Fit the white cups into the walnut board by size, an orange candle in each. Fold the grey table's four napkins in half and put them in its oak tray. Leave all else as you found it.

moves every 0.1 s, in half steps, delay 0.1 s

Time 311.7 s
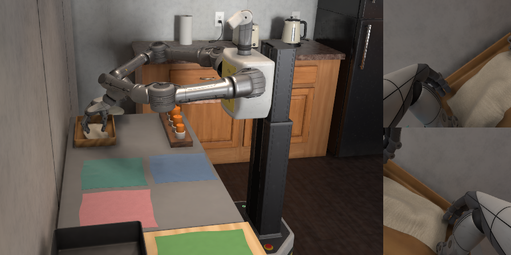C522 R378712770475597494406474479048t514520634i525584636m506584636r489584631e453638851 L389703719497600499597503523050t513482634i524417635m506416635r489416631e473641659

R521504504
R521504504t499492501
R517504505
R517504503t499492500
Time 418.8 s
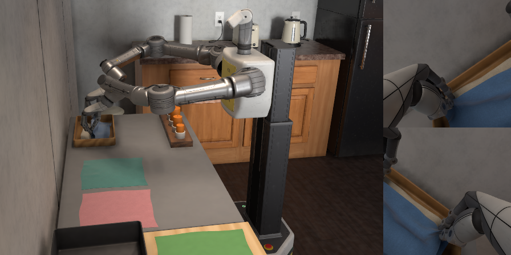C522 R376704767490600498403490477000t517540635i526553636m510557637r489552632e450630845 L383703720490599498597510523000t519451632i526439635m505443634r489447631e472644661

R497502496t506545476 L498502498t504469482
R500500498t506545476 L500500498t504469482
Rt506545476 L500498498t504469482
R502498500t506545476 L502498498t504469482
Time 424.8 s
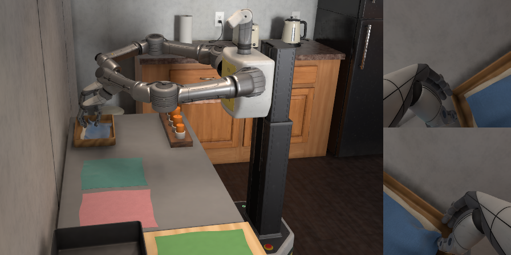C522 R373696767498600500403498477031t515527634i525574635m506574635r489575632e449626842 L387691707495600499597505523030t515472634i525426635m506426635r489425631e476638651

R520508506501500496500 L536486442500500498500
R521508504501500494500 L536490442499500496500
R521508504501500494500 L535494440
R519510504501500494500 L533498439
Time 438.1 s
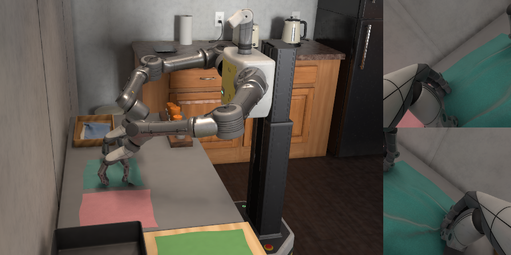C522 R419715670499600500403498477000t518547630i527558634m506559632r489560632e452638760 L429713621499600499597501523048t513482634i525418635m506417635r489418631e534641599

Rt502525487i492482492m500493498r500496500 L513498506
Rt502524488 L511500504
Rt502523487i495477490m500492497r500498500 L507504503
Rt502523487i497474488m500492497r500498500 L502506502
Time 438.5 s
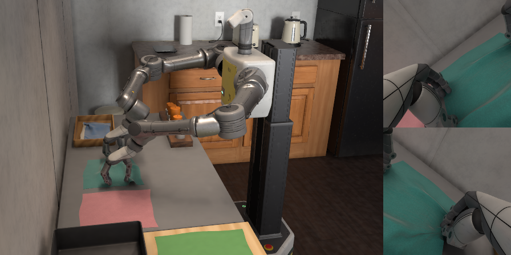C522 R419715670498600500403498477000t519552629i523561636m506558633r489556632e451638760 L431714621499600499597501523046t514480634i525418635m506418635r489418631e536640598

Rt502523487 L500510502
Rt502524487i496473488m499492497r500498499 L500510502
R502500502t502524487 L500508502
Rt502524487m500491496r500499500 L503506504
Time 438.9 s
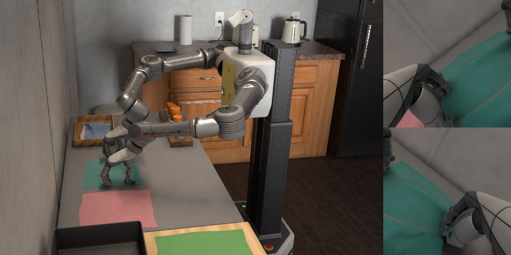C522 R419715670498600500403498477000t519552629i525560636m506557634r489554631e451638760 L431715621499600499597501523046t513481634i525418635m506418635r489418631e535641598

Rt502525486i494473487r500499500
Rt502525486m500491496
Rt502525486r500499500
Rt503526486r500499500 Lr500501500
Rt503526485 Lt501497500i500504500m500504500r500504500
Rt503526485 L500506502t501493500i500508500m500507500r500508500
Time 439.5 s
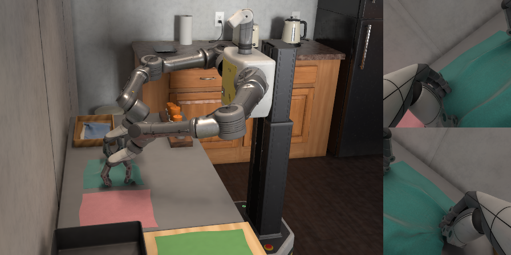C522 R419715670498600500403498477000t519552630i526559637m506556634r489552631e451638760 L431715621499600499597501523046t514480634i525418635m506418635r489418631e535641598

Rt503526485i493473487m500490495 L500506502500500502500t502490500i500511500m500511500r500510500
Rt503526485 Lt501496500i500513500m500511500r500510500
Rt503526485 Lt501487498i499505499m500502499r500504500
Rt503526485i492473487 Lt503470493i498511496m500505498r500503500
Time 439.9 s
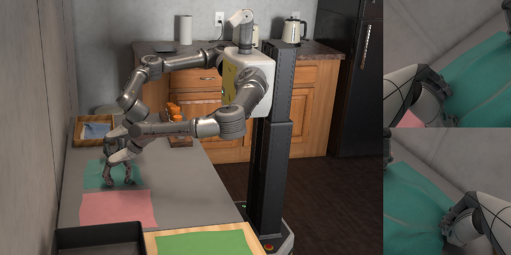C522 R419715670498600500403498477000t519552630i527559637m507557634r489552631e452638760 L431715621499600500597501523037t514480634i525427636m506427635r489427631e535641598

Rt503526485 Lt505456485i498518493m500509496r500502500
Rt503526485 L498506502t504461485i498517494
Rt503526485i492473487 Lt501480491i499512496m500509498r500505500
Rt503526485 L500500502t500488495m500506499r500505500
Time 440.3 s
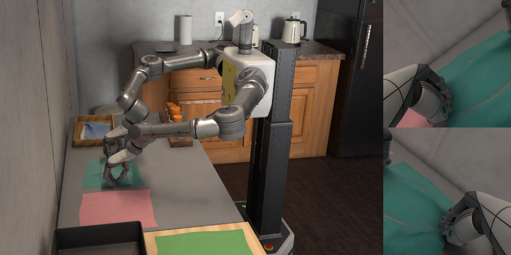C522 R419715670499600500403499477000t519553630i527558637m507557634r489552631e451638760 L431716621498600500597502523000t519449627i524440632m506437632r489432631e535642598

Rt503526485m499489495 Lt496518507i501492503m500493504r500499500
Rt503527485 Li501491504
Rt503527484 L501500504i501489504
Rt503527484i492472487 Lt498509503i501490503m500495502
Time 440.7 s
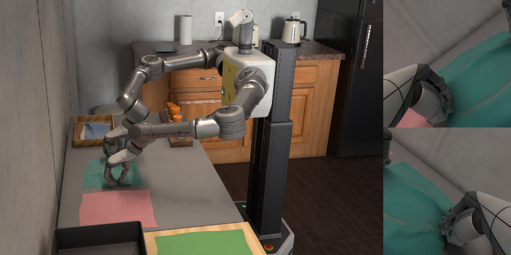C522 R420715670498600500403498477000t519552630i527558637m507556635r489552631e451638760 L431716621498600500597502523004t517458632i524439633m506437633r489433631e535642598

Rt503527484 Lt499507503i501490503m500496502
R500498502t503527484 L500500502t498508503i502490503
Rt503528484m498489494 Lt498509502
Rt503528484 L502502502i501493501
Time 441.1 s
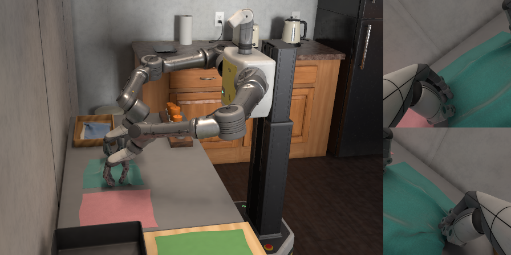C522 R420715670499600500403498477000t519552631i527557637m507556635r489552631e451638760 L431715621498600500597502523014t516462634i525433636m506432636r489432631e535641598

Rt503528484m499489494 Lt499508501
Rt503528483 Lt499508501m501500500
Rt503528483 Li500497500
Rt503528483 Li500498500m500500499
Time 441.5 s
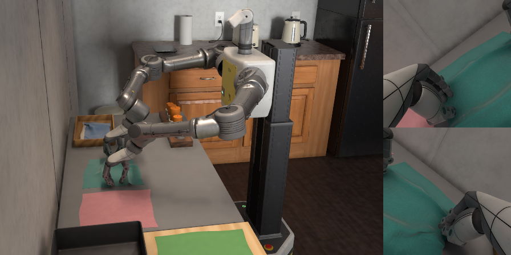C522 R419715670499600500403498477000t519552631i527558637m505555635r489552631e451638760 L431715621498600500597502523018t516465634i525429636m507432636r489432631e535641598

Rt503529483 Li500499500m500501499
Rt503529483 Li500501500
Rt503529483 Li500502500m500501500
Rt503529483 L502500502i500503500
R500494502t503529483 L502496502
R502488502t503529483 L504490501t499503501i500504499
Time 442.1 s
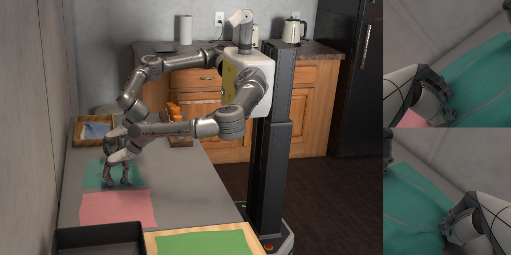C522 R419715670499600500403498477000t519552631i527558637m505555635r489552631e451638760 L430715621498600500597502523021t515468635i525430636m507433635r489432631e535641598

R502480502t503529483 L503482504
R503476504t503528483 L503474504t500497499
R503474504t503529483 L503472504t501495499
R502476502t503529483 L500476502
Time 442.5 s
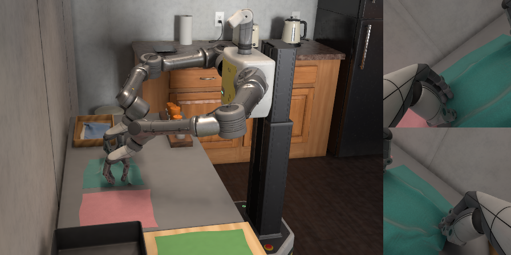C522 R419711670498600500403498477000t519552631i527558637m505555635r489552631e451636760 L431712621498600500597502523020t515469635i525433635m507433635r489432631e536640598

R502482502t503529483 L500482502
R500488502t503529483 L500488502
Rt503529483
Rt503529483
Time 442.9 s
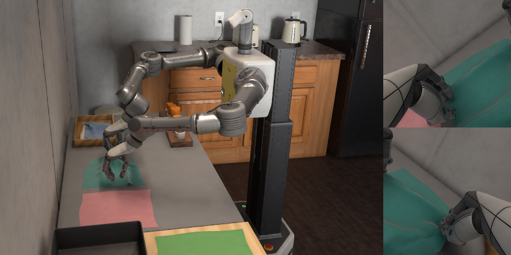C522 R419708670498600500403498477000t519552631i527558637m505555635r489552631e451634761 L431709621498600500597502523017t516466634i525433635m507433635r489432631e536638598

Rt503529483
Rt503529483
Rt502524487i493477490m500493496r500503501 Lt500503500i500497500m500497500r500497500
Rt498499499i499500500m501510501r499515503 Lt499506500i500493500m500493500r500493500
Rt493466504i500525501m501531502r500533502 Lt499509500i500490500m500490500r500491500
R500498502t492454504i500542500m501542501r500541499 Lt498510500i500489500m500489500r500489500
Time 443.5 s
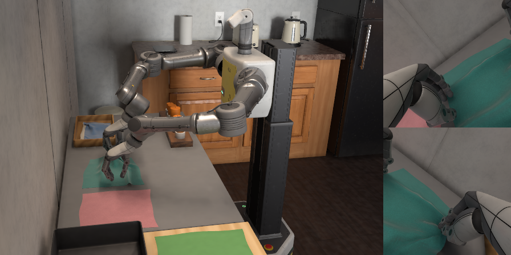C522 R419708670498600500403498477000t519553631i527558637m505556635r489556632e451633761 L431709621498600500597502523023t515469634i525430635m507430635r489429631e536638598

R500498502500500498500t493455501i501535498m501534499 Lt498511500i500489500m500489500r500489500
R500498502t496477499i498519497m500516498 L500496502500500498500t498511499i500489500m500489500r500489500
R498496502500500498500r500506499 L498496502t498511499i499489500m500489500r500489500
L498496502502500498500t498511500i499489500m500489500r500489500
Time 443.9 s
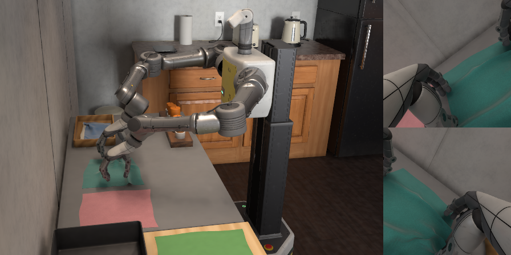C522 R419708669499600500403499477077t511505634i527596636m506598635r489596632e451634761 L431709621499600500597501523050t513482634i525416635m507416635r489415632e536638598

R498498502502500498500 L498498502t498511500i500489500m500489500r500489500
R498498502 L498496502500500498500t499508500
R496498503500500498500t500501500 L498496502500500498500
R496496503499500496500 L498496502501500496500i500499500
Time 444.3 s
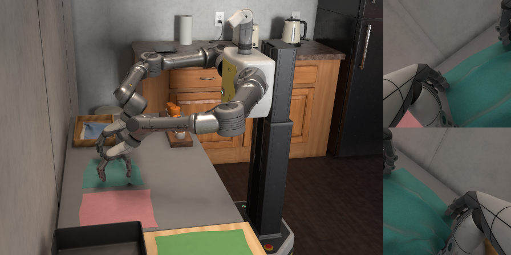C522 R418708669501600500403501477080t511503634i525598636m506599635r489599631e451634760 L430709621501600500597499523077t511496634i525402636m507402635r489401632e535638598

R496496503 L498496502
R496498501501500496500 L498496502499500496500
R496498501 L498496502
R496496501499500496500 L498496502502500498500
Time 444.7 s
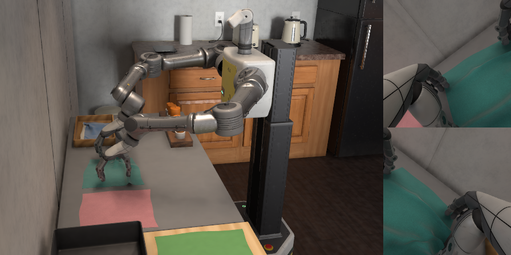C522 R417708669504600501403504477079t511503634i525598636m506599635r489599631e451634760 L429708621503600501597497523079t511496634i525401636m507402635r489401632e533638599

R496496503499500496500 L498498502501500496500
R496496503 L496498503
R496496503502500498500 L497496505501500496500
R494496503502500498500 L498496502
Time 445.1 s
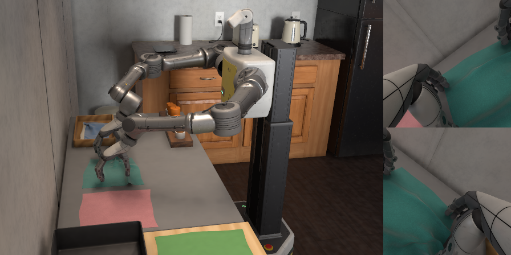C522 R416708669506600501403506477079t511503634i525598636m506599635r489599631e451635760 L429708621506600501597494523079t511496634i525401636m507402635r489401632e532639599

R496496501501500496500 L498496502500500498500
R496498501 L498496502499500496500
R496498503499500496500 L498496502501500496500
R496496503 L498496502
